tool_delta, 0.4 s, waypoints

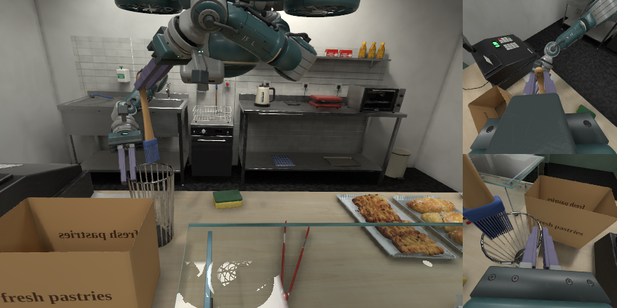R -236 280 517, 31 51 -80, -94 5 -34, 9. L -191 63 560, -66 60 45, 56 0 83, 17. Camera 1395, 1 37 93, 100 -4 0

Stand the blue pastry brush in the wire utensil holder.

R499499500500500500498 L379499596501499500494
